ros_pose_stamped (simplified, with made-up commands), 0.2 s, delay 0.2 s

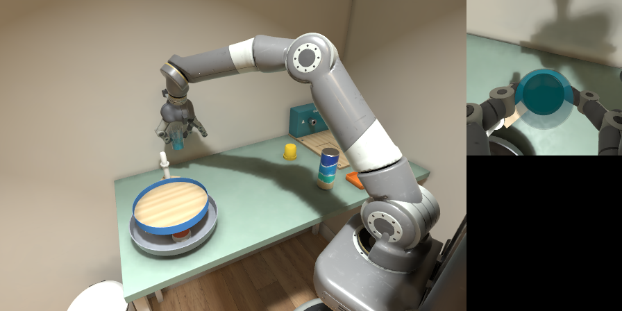R 797 88 177, 38 -7 -92, -18 -98 -1, 47, tips 0 -38 176, 30 101 173, 0 33 178, -30 104 172. Base. Camera 3 535 614, 63 -58 -52, -70 -71 -5
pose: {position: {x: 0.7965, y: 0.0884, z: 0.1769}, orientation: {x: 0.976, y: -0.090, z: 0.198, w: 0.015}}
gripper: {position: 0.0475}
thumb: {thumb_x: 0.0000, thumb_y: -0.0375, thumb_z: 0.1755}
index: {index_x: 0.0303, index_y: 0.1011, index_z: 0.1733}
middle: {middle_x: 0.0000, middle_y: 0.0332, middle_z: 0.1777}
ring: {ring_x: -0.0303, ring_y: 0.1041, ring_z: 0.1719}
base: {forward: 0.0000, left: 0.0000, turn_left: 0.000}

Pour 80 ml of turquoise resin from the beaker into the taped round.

pose: {position: {x: 0.6985, y: 0.1160, z: 0.1948}, orientation: {x: 0.973, y: -0.190, z: 0.128, w: 0.024}}
gripper: {position: 0.0324}
thumb: {thumb_x: 0.0000, thumb_y: -0.0331, thumb_z: 0.1747}
index: {index_x: 0.0303, index_y: 0.1006, index_z: 0.1736}
middle: {middle_x: 0.0000, middle_y: 0.0269, middle_z: 0.1763}
ring: {ring_x: -0.0303, ring_y: 0.0998, ring_z: 0.1734}
base: {forward: 0.0001, left: 0.0000, turn_left: 0.000}
